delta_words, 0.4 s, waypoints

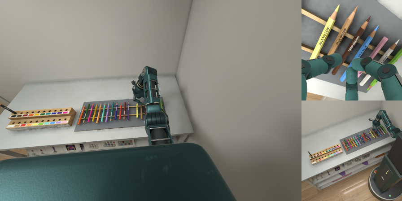R -44 621 473, 14 99 1, 99 -14 9, 13, tips 0 -26 152, 8 4 153, -8 5 153. Base. Head 85 52. Camera 717, 0 79 62, 100 0 0

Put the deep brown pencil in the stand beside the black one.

R right 16 down 63 away 2 cw 1 close 1t500499500i500500500m501500500 E500500
